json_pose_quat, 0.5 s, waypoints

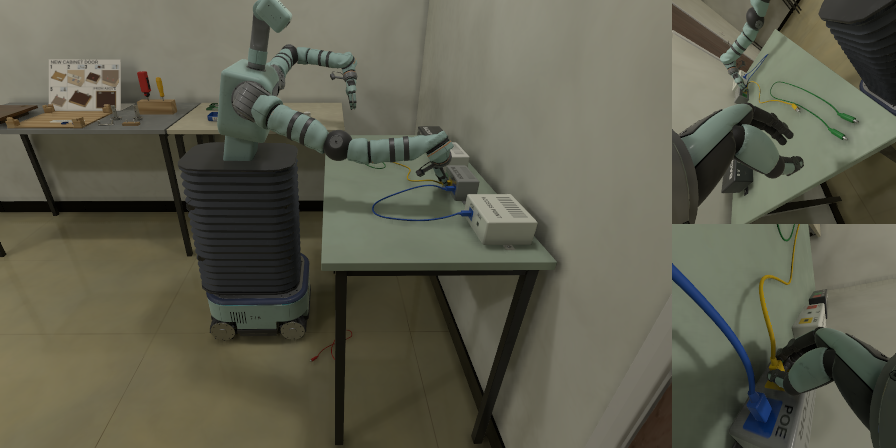R 714 -297 838, 50 3 -87, -2 100 2, 8, tips 17 31 103, 21 52 106, 7 52 106. L 437 349 941, 11 1 -99, -15 99 -1, 26, tips 13 -20 104, 20 -59 106, 6 -59 105. Base. Camera 327 -1455 1343, 2 87 -50, 100 -2 0
{"right": {"position": [0.714, -0.297, 0.838], "rotation": [0.259, -0.006, 0.966, 0.012], "gripper": 0.008, "thumb": [0.017, 0.031, 0.103], "index": [0.021, 0.052, 0.106], "middle": [0.007, 0.052, 0.106]}, "left": {"position": [0.437, 0.349, 0.941], "rotation": [0.053, -0.074, 0.996, 0.000], "gripper": 0.026, "thumb": [0.013, -0.020, 0.104], "index": [0.020, -0.059, 0.106], "middle": [0.006, -0.059, 0.105]}, "base": [0.000, 0.000, 0.000]}

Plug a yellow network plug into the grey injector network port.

{"right": {"position": [0.722, -0.300, 0.836], "rotation": [0.262, 0.000, 0.965, 0.011], "gripper": 0.000, "thumb": [0.019, 0.067, 0.080], "index": [0.016, 0.028, 0.095], "middle": [0.004, 0.028, 0.092]}, "left": {"position": [0.439, 0.348, 0.940], "rotation": [0.052, -0.074, 0.996, 0.001], "thumb": [0.013, -0.019, 0.105]}}
